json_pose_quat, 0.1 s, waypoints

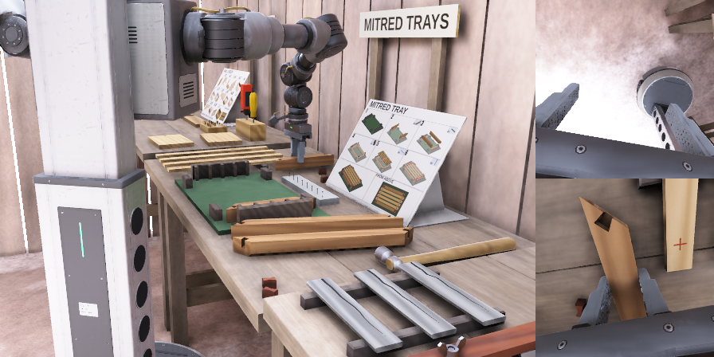R 568 -367 44, 0 -1 -100, 79 61 0, 34. L 387 502 388, 0 0 -100, 0 -100 0, 110. Base. Camera -1137 -618 434, 95 20 -26, 20 -98 0
{"right": {"position": [0.568, -0.367, 0.044], "rotation": [0.003, 0.441, 0.897, -0.003], "gripper": 0.034}, "left": {"position": [0.387, 0.502, 0.388], "rotation": [0.000, -1.000, 0.000, 0.001], "gripper": 0.110}, "base": [0.000, 0.000, 0.000]}

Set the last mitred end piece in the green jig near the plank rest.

{"right": {"position": [0.559, -0.359, 0.099], "rotation": [-0.001, 0.382, 0.924, -0.005], "gripper": 0.023}, "left": {"position": [0.386, 0.502, 0.389]}}
